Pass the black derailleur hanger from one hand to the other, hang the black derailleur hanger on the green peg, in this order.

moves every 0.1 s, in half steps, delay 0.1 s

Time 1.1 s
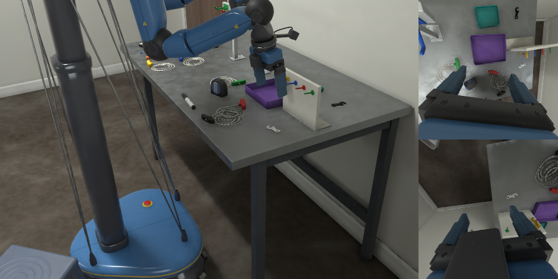C531 R538628526517598508454501589094e457596548 L533616644527594480511477403094e442587652

hold
B500500497
B501500490
B502500481
B502499472
B502499463
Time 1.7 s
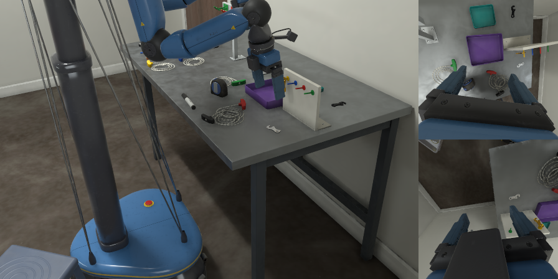C531 R536628521517598507458501591094e456596546 L535616639526594479507477403094e444587651

B503499454
B504499446
B505498440
B505498434
R500500500 B505499429
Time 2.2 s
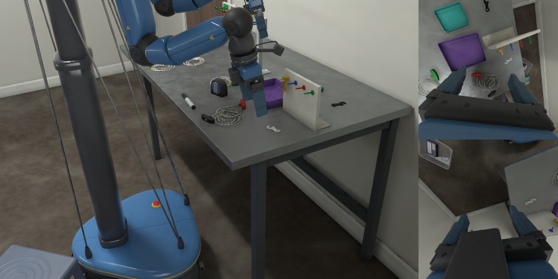C531 R521628496518598503477501597094e449596538 L544616613521594474488477404094e456587643

B505499425
B506498422
B506498420
B506498420
B506498420
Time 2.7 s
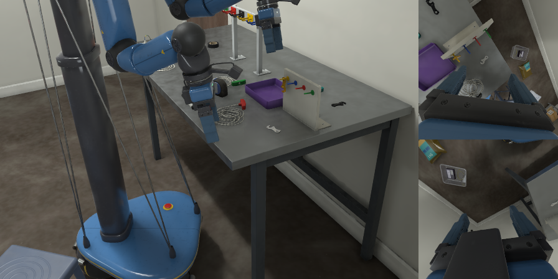C531 R491628467518598498506501600094e435596528 L547616571513594469460477411094e472587626

B506498423
B505498426
B505498430
B505499435
B504499442
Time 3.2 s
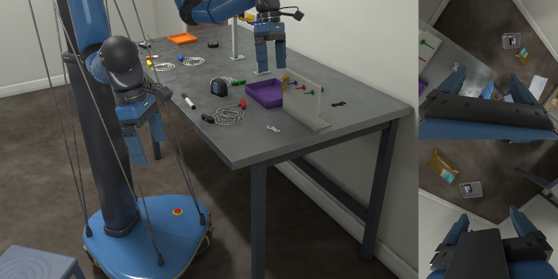C531 R456628447517598493534501594094e418596522 L539616532504594467437477426094e482587606

B503499449
B503499456
L499498502 B503499465
B502499474
B501500483
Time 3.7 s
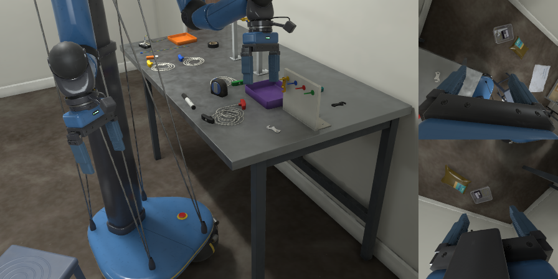C531 R432628441516598490549501587094e407596521 L528616511498594467425477438094e485587592

hold
hold
hold
hold
hold
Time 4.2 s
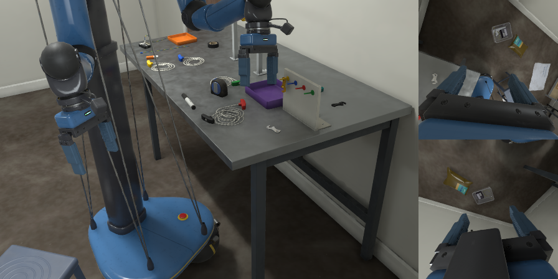C531 R429628441515598490551501586094e405596521 L527616509497594467424477440094e485587590

hold
R500504500 L500502500
R500514500e500514500 L500514500e500514500
R499528502e500530500 L499528502e500530500
R499540502e500540500 L499542502e500540500
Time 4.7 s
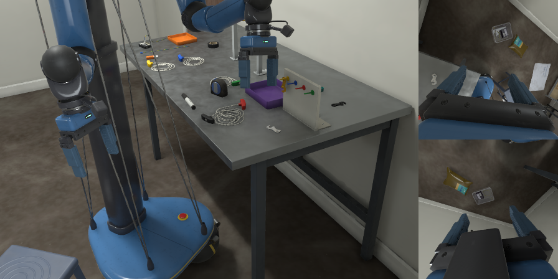C531 R429631441515598490551501586094e405597521 L527618508498594467424477440094e485588590

R500550500e499542502 L500552500e499542502
R501550498e499542502 L500550500e499542502
R500542500e500540500 L500540500e500540500
R500538500e500540500 L500536500e500540500
R499536502e500540500 L500536500e501540498
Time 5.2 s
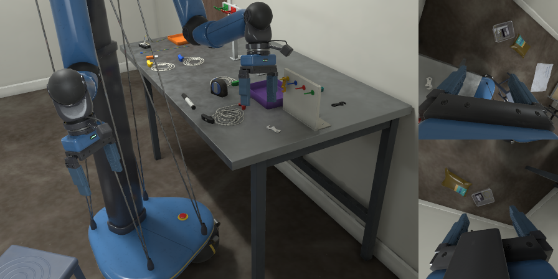C531 R429643441515598490551501586094e405608522 L527631508497594467424477440094e485599590

R500538500e500540500 L500538500e500540500
R500536500e501540498 L500536500e500540500
R500526500e500540496 L500528500e502538496
R500512500
hold
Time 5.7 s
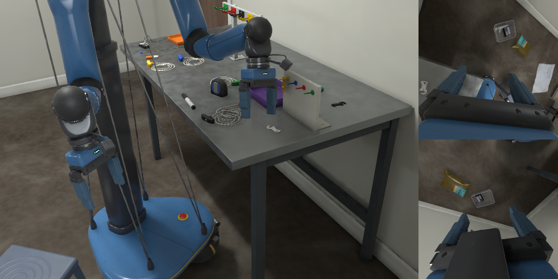C531 R429652441515598490551501586094e405619521 L527640508498594467424477439094e485610590

hold
R499500502
hold
R502500501500496500460 L501500503500498500470
R512498508495480498460 L516494514498492499500
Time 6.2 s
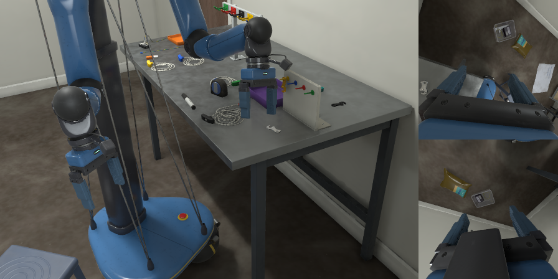C531 R429652441515598490551501586094e405620521 L527640509498594467424477439094e485611590

R523494517489462495460 L530488525498486499500
R532490526485448493460 L543482535496482498500
R539488531484440493471 L551480543496478498500
R540490532482436492500 L553478544497476497500
R540490532480436491500 L552478541497476497500
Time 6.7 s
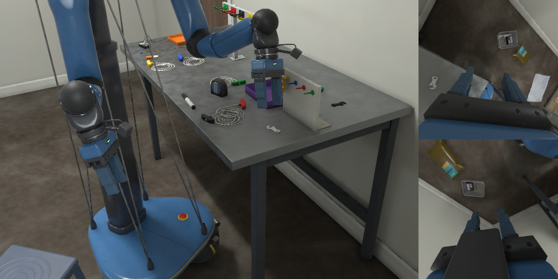C531 R437650447525596487510511599042e404620527 L537636517504593464434476429064e487612593

R542490533480438491500 L552480541497478497500
R542490533478436490500 L553480544497478497500
R542488533476436491500 L552482546497478497500
R543488535476438491500 L552482546498480495500
R545488536476440491500 L554484546498480495500
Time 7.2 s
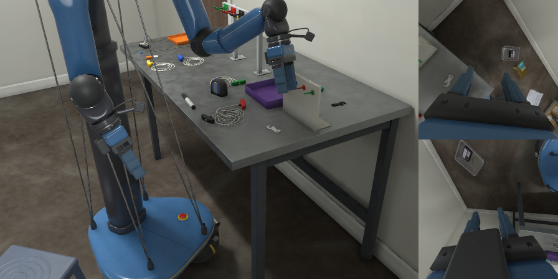C531 R449647456541590488454532583042e402621534 L552630529515592464450475417064e490612598

R544488538476440491500 L554484546498478495500
R543486535475440488500 L552486546498480495500
R542488537473440488500 L551488547498480495500
R543488540473440488500 L550488549498480495500
R543486540470440489500 L552490550501480494500
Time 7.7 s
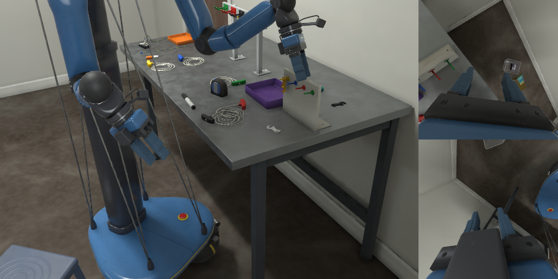C531 R461644466555583494423554535042e400620540 L566627542526590466466475409064e493612601

R542486539471442487500 L552494550501480494500
R543486541469442486500 L549498551501482494500
R543486541467444485500 L548500553501482494500
R543484541468444483500 L548502555501482494500
R540484542468444483500 L545506556502482492500
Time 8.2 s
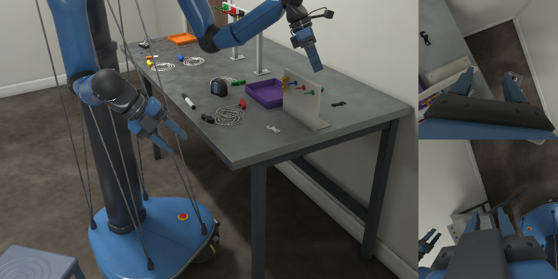C531 R473640477566575504428565474042e398620542 L580625556537588471481477405064e496612605

R539484544466446482500 L545510556503482493500
R539482544467448481500 L543514555503484493500
R538482546467446481500 L543516555503484493500
R536482547466448478500 L539524555505484494500
R536482547464448477500 L537526554505486494500
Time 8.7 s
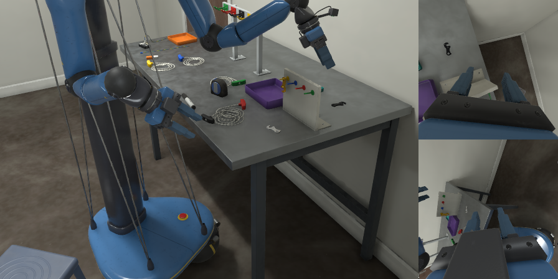C531 R484635490573566518466557425042e397620541 L592629572546586480495480402064e497612609

R535480549464450477500 L534530555505486494500
R532480550465450475500 L533534553505488494500
R531478552464450473500 L530538551505488494500
R531478552462452472500 L526542549507490494500
R531478554462452472500 L525546547509492495500
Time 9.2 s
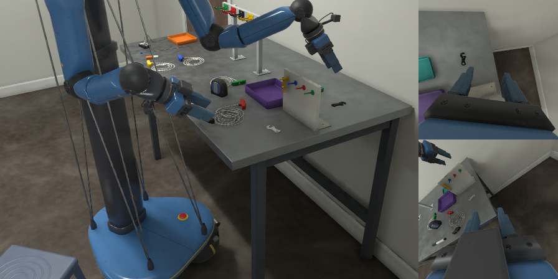C531 R494630503576557532519529406042e396620540 L602639586553584490506485401064e497613613

R529476557463452470500 L523548546509492495500
R528476559461454469500 L520552542510492493500
R526474563461454469500 L518554537510494493500
R526470567461454469500 L518556532511498494500
R526470567461456469500 L518554528512500497500
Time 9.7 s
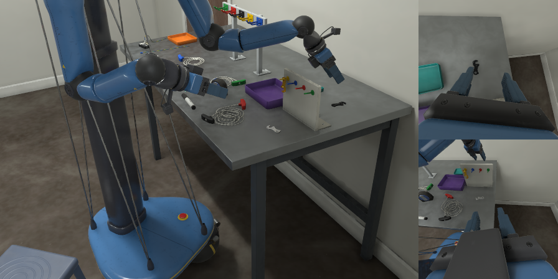C531 R502623520573550546561484422042e397620537 L608653598557582501512493401064e497613615

R519478550471468476500 L512540517510500498500
R513488530484482486500 L507524508507500499500
R505494513493492492500 L504510502
R501496503 L501502498
hold
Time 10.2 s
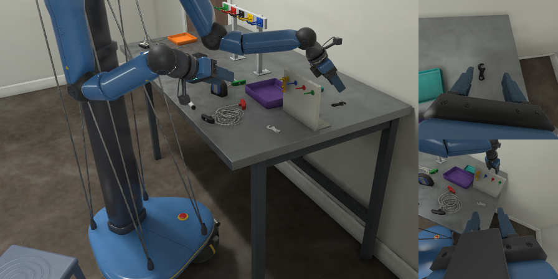C531 R506619530570548552571460442042e399620535 L610661601558581507512500401064e498612615

hold
hold
L507518510501500498472
L512536517
L516550518
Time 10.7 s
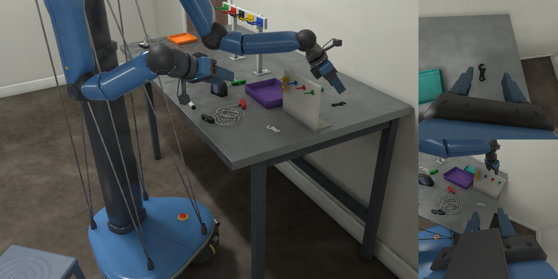C531 R506619530570548552571460442042e399620535 L611664602558581507512500401064e499612615

R499500502 L518556517
L516552514
R500500500 L510540507
L505530502
L504524502
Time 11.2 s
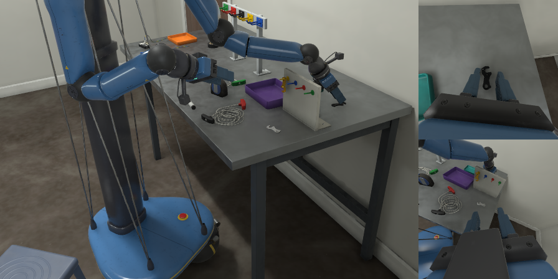C531 R506619530570548552571460442042e399620535 L615678605559581507512500401036e504610615

L504516502
L502510501
hold
hold
L500500500500500500464
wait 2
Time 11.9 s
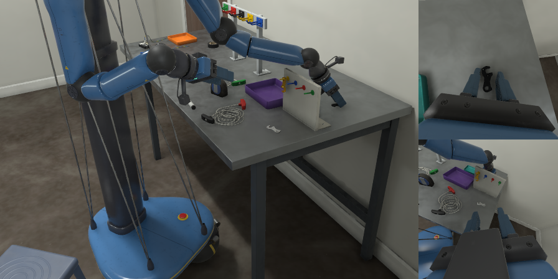C531 R506619530570548552571460442042e399620535 L616681605559581507512500401036e507608615

hold
hold
hold
hold
hold
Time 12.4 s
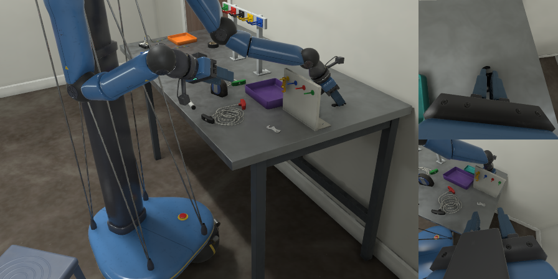C531 R506619530570548552571460442042e399620535 L616681605559581507512500401013e507608615

hold
hold
L498486499498500499500
L497468497496498498500
L493444490488498497500
L489426482479498497500
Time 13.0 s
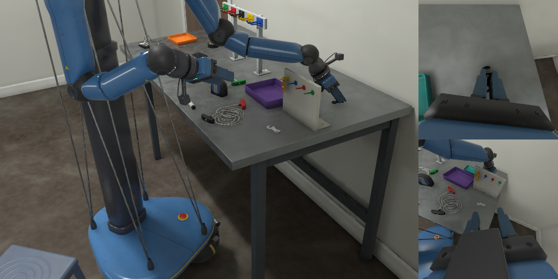C531 R506619530570548552571460442042e399620535 L615676605559580505512498401013e505609615

L480414471470496497500
L475408462464496497500
L469408457461496500500
L464412453461498504500
L457416450462500507500
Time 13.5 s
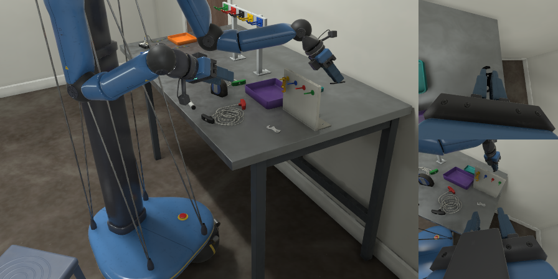C531 R506619530570548552571460442042e399620535 L609652596561577483516467407013e495614618

L453420448463500509500
L445426446463500514500
L440430444462502516500
L433438441463502518500
L427444438465504524500
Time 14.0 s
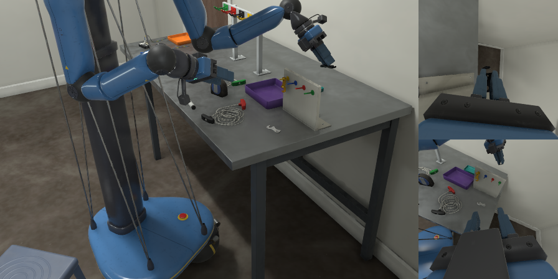C531 R506619530570548552571460442042e399620535 L594631581553573457521440423013e489616619

L419454437468504527500
L415466437470506528500
L412478438472506531500
L407486440474508532500
L403498443478508534500
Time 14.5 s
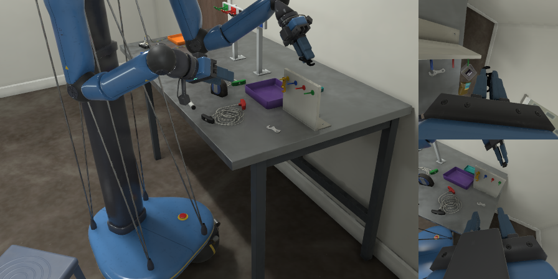C531 R506619530570548552571460442042e399620535 L571621565532569435536428441013e484618618

L402508444480510535500
L403514447483510536500
L402522449487510538500
L403528451490510535500
R504502502 L406532455493510534500
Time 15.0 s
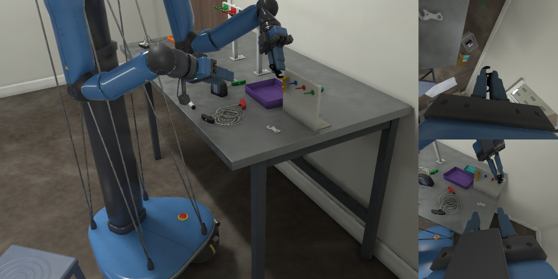C531 R506619530570548552571460442042e399620535 L545625550505564423554434448013e474620619

R516510514 L405534457495512535500
R529520524 L411534459496512533500
R528518521 L436526471498508523500
R520512514499500502500 L464516483500504515500
R510506507 L484506493
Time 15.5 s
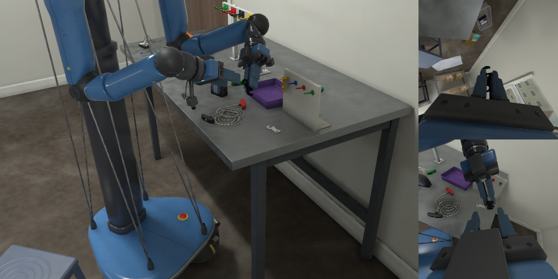C531 R511623534570548552571460442042e400621534 L523633540482560422565448445013e466620621

L493502497
R500500500
hold
hold
R506504505498500495490
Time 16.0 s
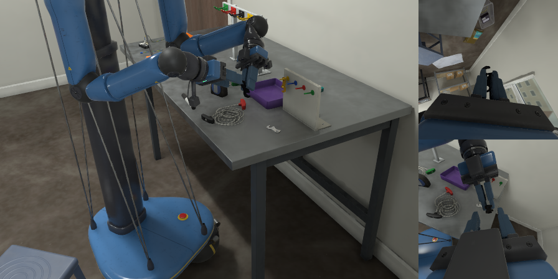C531 R512623534570549552571460442042e401621534 L522633540480559422566449445013e465620621

R514510508496500489500
R518514513494500489500
R520514514494502489500
R518512513
R515510511497500497500
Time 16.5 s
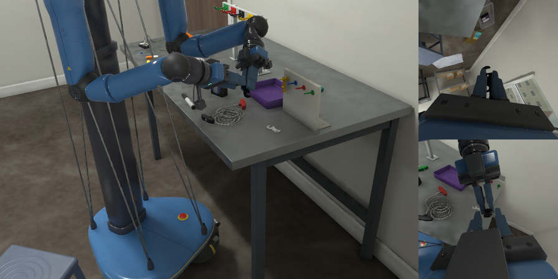C531 R516627537574545550567452443032e400621534 L522633540480559422566449445013e465620621

R514508508
R510508507500500500500
R506504505
hold
R502500501
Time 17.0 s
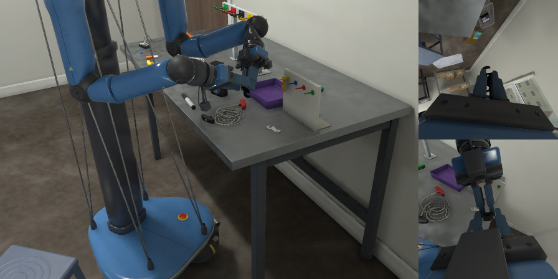C531 R519629539575544549566451444032e401621534 L522633540480559422566449445013e465620621

R502500501500500500468
hold
hold
hold
hold
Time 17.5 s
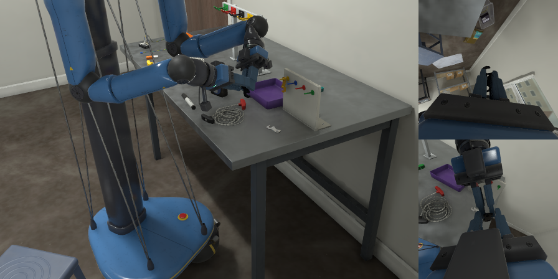C531 R519629539575545549567451444024e401621534 L522633540480559422566449445013e465620621

hold
hold
hold
L500500500500502500517
hold
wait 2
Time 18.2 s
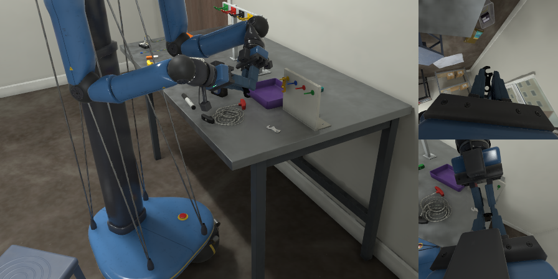C531 R519629539575545549566451444020e401621534 L522633540480559422566449444026e466620621

hold
hold
L500498504
L502494510
L502488521
L499482535
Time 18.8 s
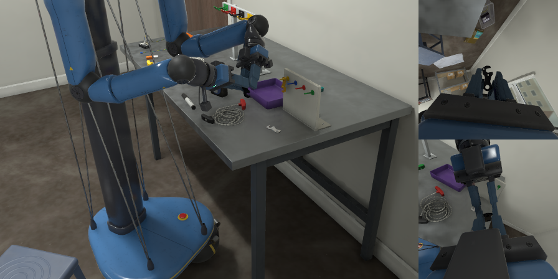C531 R519629539575545549566451444020e401621534 L522632541480559422565449444030e466620621

R515506500500502504500 L492480551
R541518501498508514500 L483484565
R567528502501514522500 L473492573
R587532502505520527500 L463500576
R597532505511528529500 L463504567
